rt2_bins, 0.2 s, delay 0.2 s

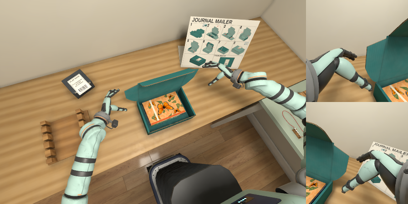R 579 -230 210, 26 56 -79, 96 -8 26, 81, tips 13 -11 103, 17 85 105, 4 89 105. L 607 213 167, 20 -77 -61, -97 -8 -23, 81, tips 13 11 103, 18 -89 104, 4 -90 105. Base. Camera 341 211 774, 31 -21 -93, -36 -93 9

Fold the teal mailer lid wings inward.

0 140 134 116 148 128 133 0 128 128 128 128 128 128 128 128 128 132 124 127 128 128 128 0 128 128 128 128 128 128 128 128 128 128 128 128
